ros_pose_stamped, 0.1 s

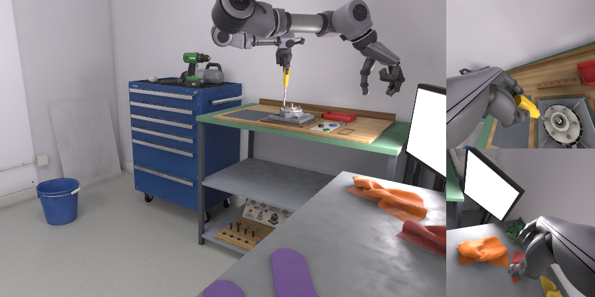R 380 -401 1121, 0 0 -100, 98 -17 0, 53, tips 15 13 124, 24 81 125, 5 81 126, -11 40 66, -27 38 59. L 398 449 1109, 4 0 -100, -28 -96 -1, 21, tips 15 -25 124, 22 -61 126, 5 -61 124, -12 -43 55, -28 -40 51. Base. Camera -215 -1330 1243, 15 95 -29, 99 -16 1
right_pose: {position: {x: 0.3799, y: -0.4007, z: 1.1206}, orientation: {x: -0.766, y: -0.642, z: 0.000, w: 0.001}}
right_gripper: {position: 0.0526}
right_thumb: {thumb_x: 0.0148, thumb_y: 0.0132, thumb_z: 0.1243}
right_index: {index_x: 0.0236, index_y: 0.0807, index_z: 0.1253}
right_middle: {middle_x: 0.0050, middle_y: 0.0809, middle_z: 0.1257}
right_ring: {ring_x: -0.0113, ring_y: 0.0397, ring_z: 0.0660}
right_little: {little_x: -0.0271, little_y: 0.0378, little_z: 0.0591}
left_pose: {position: {x: 0.3975, y: 0.4487, z: 1.1086}, orientation: {x: -0.990, y: 0.139, z: -0.020, w: 0.001}}
left_gripper: {position: 0.0210}
left_thumb: {thumb_x: 0.0145, thumb_y: -0.0251, thumb_z: 0.1242}
left_index: {index_x: 0.0217, index_y: -0.0609, index_z: 0.1256}
left_middle: {middle_x: 0.0050, middle_y: -0.0612, middle_z: 0.1243}
left_ring: {ring_x: -0.0118, ring_y: -0.0427, ring_z: 0.0552}
left_little: {little_x: -0.0277, little_y: -0.0400, little_z: 0.0509}
base: {forward: 0.0000, left: 0.0000, turn_left: 0.000}

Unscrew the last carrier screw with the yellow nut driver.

right_pose: {position: {x: 0.3798, y: -0.4006, z: 1.1206}, orientation: {x: -0.767, y: -0.642, z: 0.000, w: 0.001}}
right_gripper: {position: 0.0529}
right_thumb: {thumb_x: 0.0154, thumb_y: 0.0125, thumb_z: 0.1241}
right_index: {index_x: 0.0238, index_y: 0.0812, index_z: 0.1253}
right_middle: {middle_x: 0.0050, middle_y: 0.0807, middle_z: 0.1257}
right_ring: {ring_x: -0.0114, ring_y: 0.0397, ring_z: 0.0661}
right_little: {little_x: -0.0271, little_y: 0.0378, little_z: 0.0592}
left_pose: {position: {x: 0.3985, y: 0.4487, z: 1.1096}, orientation: {x: -0.919, y: 0.395, z: -0.024, w: -0.002}}
left_gripper: {position: 0.0060}
left_thumb: {thumb_x: 0.0198, thumb_y: -0.0630, thumb_z: 0.1082}
left_index: {index_x: 0.0207, index_y: -0.0407, index_z: 0.1173}
left_middle: {middle_x: 0.0050, middle_y: -0.0409, middle_z: 0.1128}
left_ring: {ring_x: -0.0116, ring_y: -0.0425, ring_z: 0.0555}
left_little: {little_x: -0.0274, little_y: -0.0395, little_z: 0.0511}
base: {forward: 0.0001, left: 0.0000, turn_left: 0.000}
